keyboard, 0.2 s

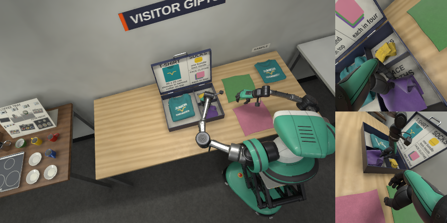R 356 1332 746, -8 100 3, -89 -8 45, 36, tips 15 21 124, 21 72 125, 4 72 125, -13 73 121, -27 75 109. L 115 1409 774, 10 94 -33, 25 -35 -90, 1, tips 8 -34 124, 21 -47 125, 8 -53 128, -13 -48 122, -28 -49 109. Base. Camera 2270, -14 87 47, 99 16 0

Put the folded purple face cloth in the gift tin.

R> x1 L> a2 f2 w5 k1 q1 x1
